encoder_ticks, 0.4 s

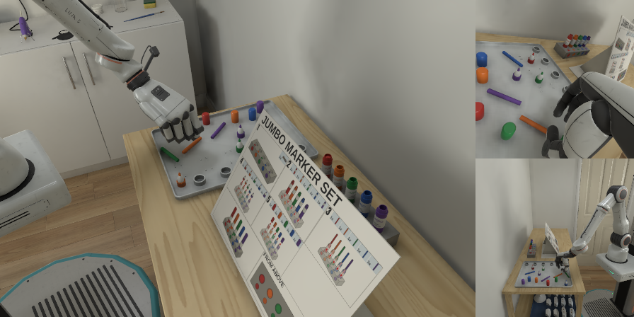R joints -7 14 134 -81 44 128, 526 -68 56, 13 3 -99, 32 -95 1, 8, tips 25 45 155, 25 88 157, 9 61 105, -14 57 94, -30 55 85. Torso joints 496. Base. Camera 130 -900 715, 44 63 -64, 79 -61 -6
1974,2209,3574,1131,2549,3509,8,25,45,155,25,88,157,9,61,105,-14,57,94,-30,55,85,496,0,0,2048

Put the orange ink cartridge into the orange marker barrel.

1976,2217,3574,1129,2539,3521,8,25,45,155,25,88,157,9,61,106,-14,57,94,-30,55,85,496,0,0,2048
